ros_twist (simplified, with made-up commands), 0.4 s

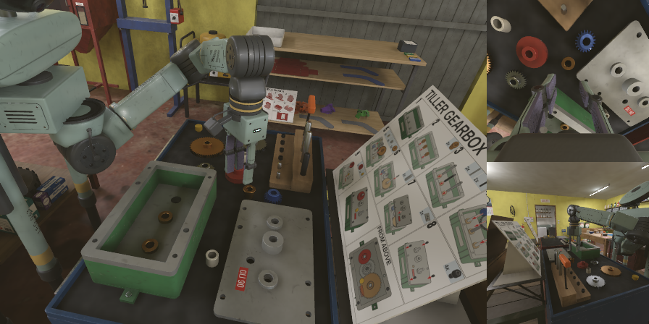R 611 -138 92, -1 0 -100, 49 -87 0, 42. Base. Camera 558 -651 480, 9 81 -58, 100 -7 6

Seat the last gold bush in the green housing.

twist: {linear: {x: 0.052, y: 0.026, z: -0.068}, angular: {x: -0.01, y: 0.00, z: 0.23}}
gripper: {position: 0.042}
cmd_vel: {linear: {x: 0.000, y: 0.000}, angular: {z: 0.000}}
